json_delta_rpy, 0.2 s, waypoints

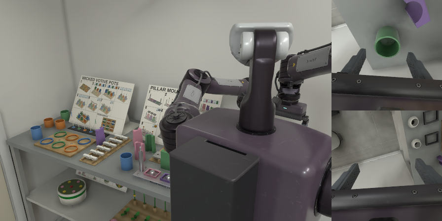R 472 85 258, 0 0 -100, 0 100 0, 110. L 672 306 83, 21 -3 -98, 14 99 0, 80. Base. Camera -491 -244 729, 69 63 -37, 67 -74 -3

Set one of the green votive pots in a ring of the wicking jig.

{"right": {"position": {"x": -0.1, "y": 0.3, "z": 0.5}, "rotation": {"roll": 0.1, "pitch": -0.1, "yaw": 0.0}}, "left": {"position": {"x": 0.0, "y": 0.3, "z": 0.4}, "rotation": {"roll": 0.1, "pitch": -0.1, "yaw": 0.7}}, "base": {"forward": 0.2, "left": -0.5, "turn_left": 0.0}}
